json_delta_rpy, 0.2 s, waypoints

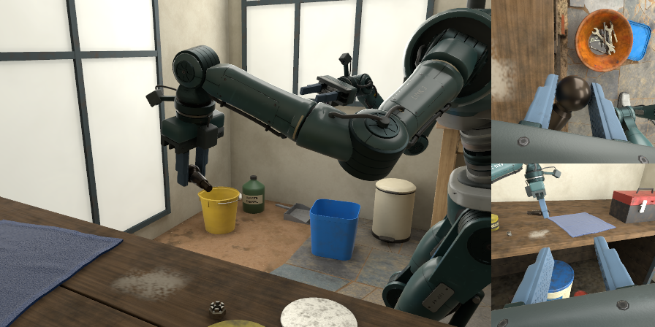R 385 65 263, 37 93 -6, 89 -34 29, 46. L 454 516 153, 22 -16 -96, -20 -97 12, 34. Camera 11 1098 382, 47 -84 -28, -87 -49 -1

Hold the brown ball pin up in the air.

{"right": {"position": {"x": 10.2, "y": 16.1, "z": -14.8}, "rotation": {"roll": -3.5, "pitch": -9.1, "yaw": -0.2}}, "left": {"position": {"x": 8.8, "y": -43.6, "z": 1.9}, "rotation": {"roll": -2.0, "pitch": 2.1, "yaw": -0.3}, "grip": 0.01}}
